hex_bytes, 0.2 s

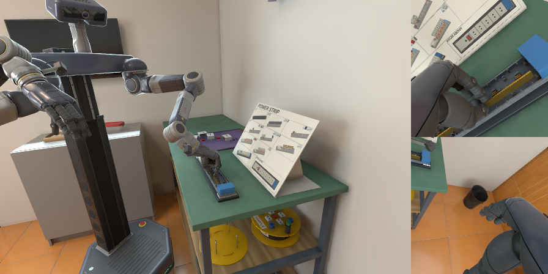R -378 141 519, 0 100 0, 94 0 -35, 96, tips 15 -12 123, 21 106 124, 4 106 125, -13 107 122, -28 104 102. L 4 414 734, 9 99 4, -97 10 -22, 0, tips 15 -41 124, 22 -52 125, 6 -51 125, -10 -43 56, -22 -42 51. Base. Camera 454, -2 33 95, 100 6 0

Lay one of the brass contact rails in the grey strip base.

80080080080080080000080080080080080080080080080080080080080080080080A804802800800800FFF800800800800800800800800800800800800800800800800800800
